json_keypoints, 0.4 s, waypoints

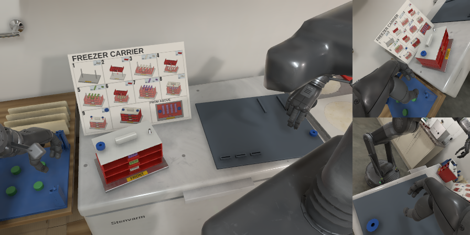R 305 -488 99, 1 0 -100, -18 98 0, 36, tips 15 21 124, 24 73 126, 6 72 125, -10 40 66, -21 39 59. L 514 281 193, 0 0 -100, -68 73 0, 31, tips 15 -24 124, 23 -70 125, 6 -70 125, -10 -40 66, -21 -39 60. Base. Camera -43 246 782, 61 -39 -69, -54 -84 0
{"right": {"points": [304.5, -488.3, 219.2, 310.2, -515.6, 99.2, 300.4, -460.2, 99.3], "thumb": [15.2, 21.3, 124.5], "index": [23.6, 72.6, 125.7], "middle": [6.0, 72.4, 125.3], "ring": [-10.1, 40.4, 66.0], "little": [-21.2, 39.4, 59.4]}, "left": {"points": [513.5, 281.3, 313.5, 496.1, 299.6, 193.4, 531.1, 262.3, 193.5], "thumb": [15.3, -23.9, 124.0], "index": [23.2, -69.7, 124.9], "middle": [6.0, -70.4, 124.8], "ring": [-9.6, -40.4, 66.3], "little": [-21.2, -39.4, 60.1]}, "base": [0.0, 0.0, 0.000]}

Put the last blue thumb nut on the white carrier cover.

{"right": {"points": [276.4, -570.4, 189.2, 282.4, -597.5, 69.1, 269.2, -542.7, 69.3], "thumb": [15.5, 21.2, 124.5], "index": [23.6, 72.7, 125.7], "middle": [5.9, 72.5, 125.3], "ring": [-10.2, 40.6, 64.6], "little": [-20.9, 39.5, 59.5]}, "left": {"points": [513.3, 281.4, 313.5, 496.0, 299.7, 193.3, 531.2, 262.2, 193.6], "thumb": [15.4, -23.5, 124.1], "index": [23.2, -69.9, 124.9], "middle": [6.0, -70.5, 124.9], "ring": [-9.8, -39.8, 65.8], "little": [-21.0, -39.4, 60.2]}, "base": [-0.1, 0.2, 0.000]}
